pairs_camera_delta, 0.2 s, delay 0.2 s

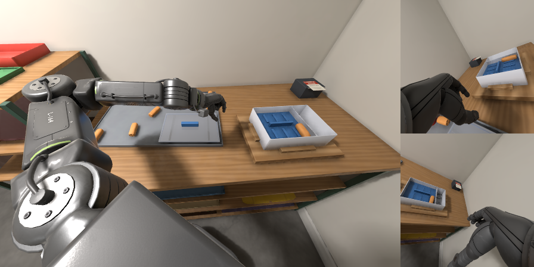R 454 24 89, 0 66 75, 54 -63 56, 81, tips 13 -10 103, 18 89 104, 3 90 105, -11 90 102, -24 88 86. L 74 -72 499, 40 55 73, -63 75 -22, 20, tips 12 -17 105, 12 -62 105, 5 -36 62, -8 -34 55, -18 -33 50. Base. Head 33 48. Camera 472, 0 -66 -75

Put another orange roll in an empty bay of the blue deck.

R: position x=+0 y=+0 z=+0 rotation rx=+0.0 ry=+0.1 rz=-0.1 | L: position x=-117 y=-1 z=+3 rotation rx=-9.9 ry=-13.7 rz=-11.9 grip=-1 thumb thumb_x=+0 thumb_y=+0 thumb_z=+0 index index_x=+1 index_y=-1 index_z=+0 middle middle_x=+0 middle_y=+0 middle_z=+0 little little_x=+0 little_y=+0 little_z=+0 | base forward=+0 left=+0 turn_left=+0.0
